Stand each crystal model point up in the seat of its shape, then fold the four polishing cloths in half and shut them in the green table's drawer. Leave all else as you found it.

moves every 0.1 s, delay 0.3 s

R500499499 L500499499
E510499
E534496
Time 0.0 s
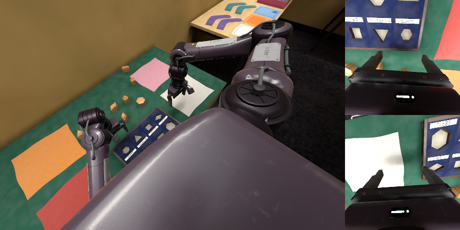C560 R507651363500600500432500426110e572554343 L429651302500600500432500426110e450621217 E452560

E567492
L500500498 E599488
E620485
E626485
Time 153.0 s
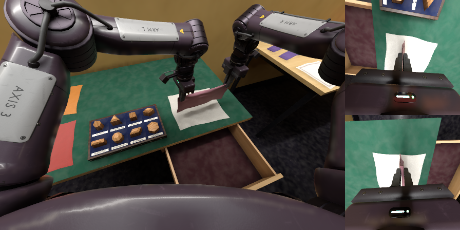C554 R571610376500600501538501408008e584529302 L511611352500600500462500593002e454523306 E500554

B496442535
B496441535
B497442535
B497444534
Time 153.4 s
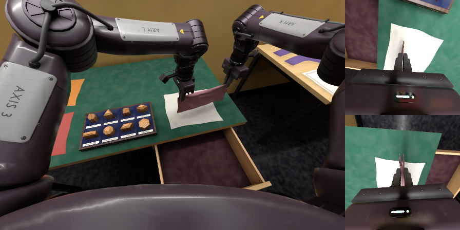C554 R570611376499600500538500408008e584529302 L511611352499600500462500593002e454523305 E500554

B497446532
B497449530
B497454527
B497461523
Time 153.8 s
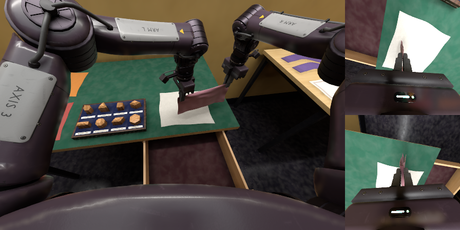C554 R570610376499600501538501408008e583529303 L511611352499600500462500593002e453523306 E500554

B497468519
B498475515
B499482511
B499491506
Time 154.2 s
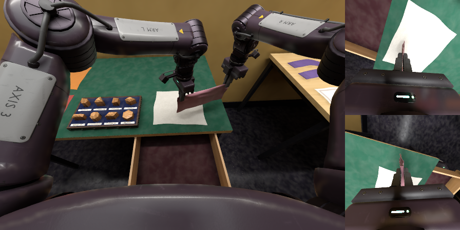C554 R570611376499600500538501408008e582529303 L510611352499600500462500593002e452523306 E500554

hold
hold
hold
hold
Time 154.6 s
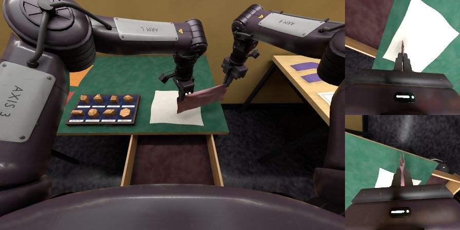C554 R569611376499600500538501408008e582529302 L510611352499600500462500593002e452523306 E500554

hold
hold
hold
hold
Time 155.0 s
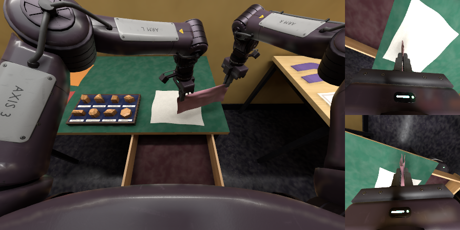C554 R570610376500600500538501408008e584529302 L511611352500600500462500593002e454523306 E500554

hold
hold
hold
hold
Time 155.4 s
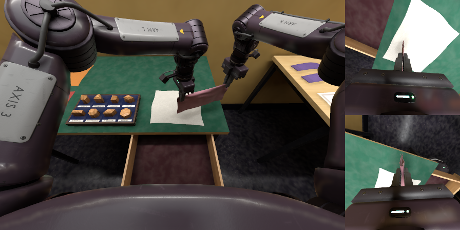C554 R570611376499600500538501408008e583529302 L511611352499600500462500593002e454523306 E500554

hold
hold
hold
hold
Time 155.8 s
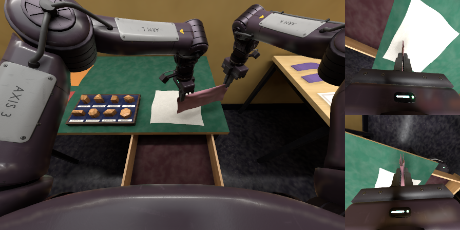C554 R570610376499600500538501408008e583529302 L511611352499600500462500593002e454523306 E500554

hold
hold
hold
hold
